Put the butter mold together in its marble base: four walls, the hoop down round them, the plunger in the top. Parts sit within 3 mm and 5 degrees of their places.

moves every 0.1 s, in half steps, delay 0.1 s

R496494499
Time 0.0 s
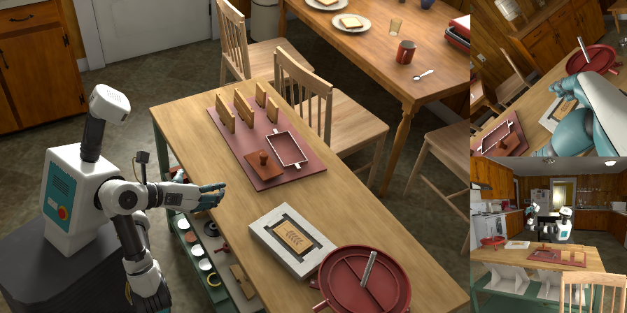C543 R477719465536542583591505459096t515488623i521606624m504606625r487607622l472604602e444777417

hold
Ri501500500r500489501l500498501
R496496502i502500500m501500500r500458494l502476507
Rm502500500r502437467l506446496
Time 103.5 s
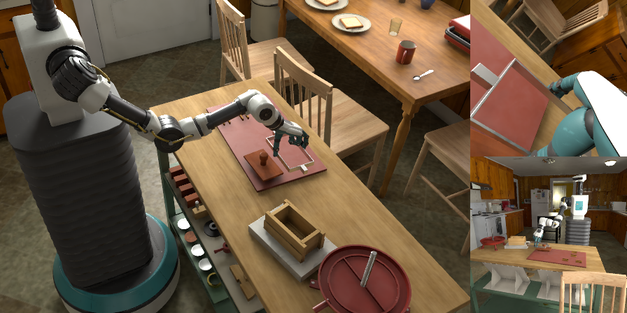C543 R546778557508598483591500542093t515494624i524603625m507600626r490542556l478541551e444746542

R492472393500490500500
R493472391500490500500
R494472393500490500500
R494472393500490500500
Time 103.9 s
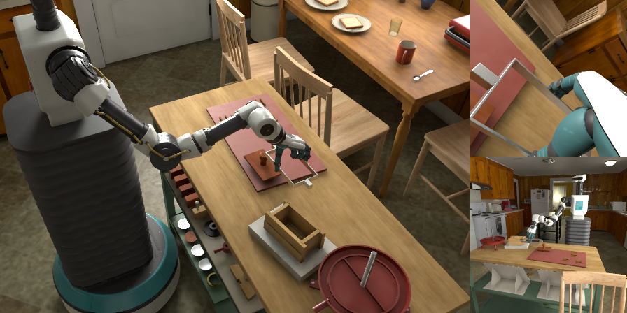C543 R545774535509598483588500548093t515494624i524603625m507600626r490542556l478541551e444747522

R493474394500490500500
R494474393500490500500
R494472393500490500500
R492472393500490500500
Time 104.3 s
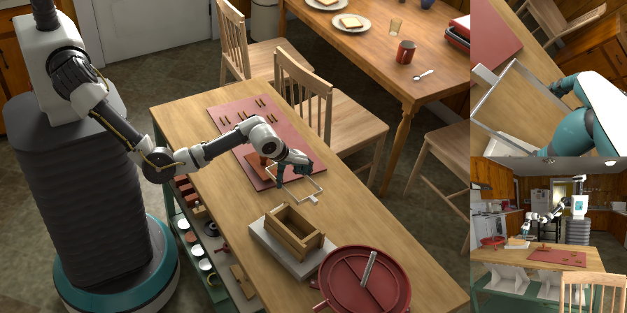C543 R545769513510598484584500555093t515494624i524603625m507600626r490542556l478541551e443741502

R492476393500490500500
R493482391500490500500
R494494400500492500500
R494510413500494500500
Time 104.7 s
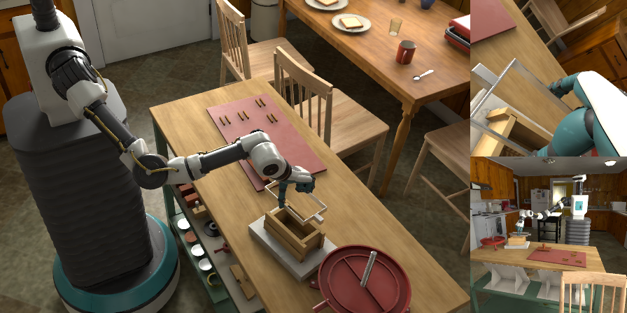C543 R544766490511598485580500560093t515494624i524603625m507600626r490542556l478541551e442731486

R494524441500496500500
R495532471
R496524492498498499500
hold
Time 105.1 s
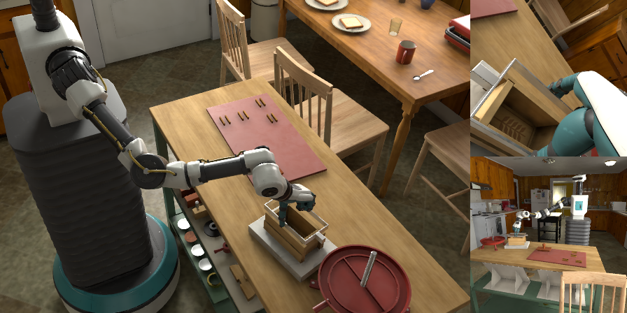C543 R544772480512598485578500562093t515494624i524603625m507600626r490542556l478541551e442727482

R496498502
hold
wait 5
R496494505
hold
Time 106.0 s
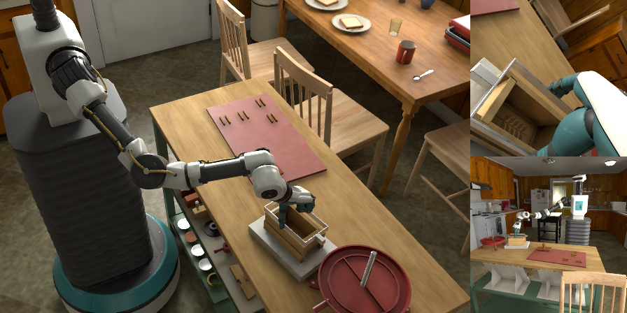C543 R544773480512598485578500563093t515494624i524603625m507600626r490542556l478541551e442727482

R496494502
hold
hold
R496496499503500500500
R497498497506502502500
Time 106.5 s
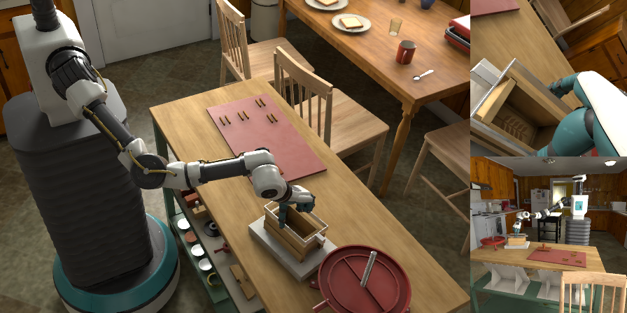C543 R544772480512598485578500563093t515494624i524603625m507600626r490542556l478541551e441727482

R497502497
R497506500
R496506502
R496506502
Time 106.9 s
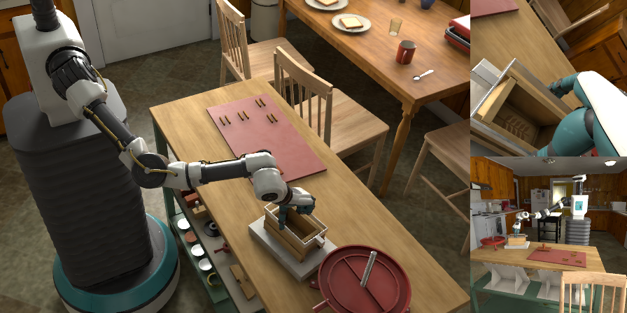C543 R544774479511599488578499562093t515494624i524603625m507600626r490542556l478541551e442727483

R496508502
R496510502
R497504500
R497498500
